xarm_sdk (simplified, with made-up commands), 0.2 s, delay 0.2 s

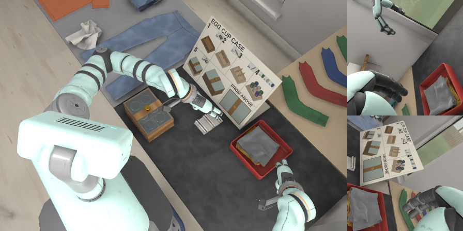R 487 -230 294, 17 1 -98, 67 73 13, 69, tips 12 -2 105, 18 80 106, 3 80 105. L 450 90 283, 34 1 -94, -42 90 -14, 70, tips 13 2 105, 18 -80 105, 4 -81 105. Base. Camera 87 -229 1228, 24 36 -90, 82 -57 0
right.set_servo_cartesian([487.3, -229.7, 293.5, 172.7, 6.9, 136.3])
right.set_gripper_position(730)
right.move_thumb(12.4, -1.7, 104.7)
right.move_index(17.7, 80.1, 105.6)
right.move_middle(3.4, 80.3, 105.5)
left.set_servo_cartesian([450.0, 89.6, 283.4, -171.2, 18.0, -152.2])
left.set_gripper_position(741)
left.move_thumb(12.7, 2.3, 104.6)
left.move_index(18.0, -80.4, 105.3)
left.move_middle(3.6, -80.7, 105.5)
base.move(0.0, 0.0, 0.0)

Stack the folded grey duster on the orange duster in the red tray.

finish()
